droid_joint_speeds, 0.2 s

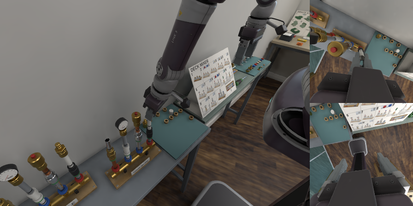R joints -13 -1 24 122 0 35 13, 327 -125 383, 0 0 -100, 0 -100 0, 94. L joints 15 23 39 100 -37 0 37, 446 293 243, 28 8 -96, 26 -97 0, 14. Torso joints 942. Base. Camera 124 585 677, 54 -53 -65, -69 -72 1

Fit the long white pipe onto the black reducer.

[0.00, 0.00, 0.00, 0.00, 0.00, 0.00, 0.00, 0.00, 0.00, -0.07, 0.42, -0.34, 0.00, 0.00, 0.00, 1.00, 0.000, 0.000, 0.000, 0.00]
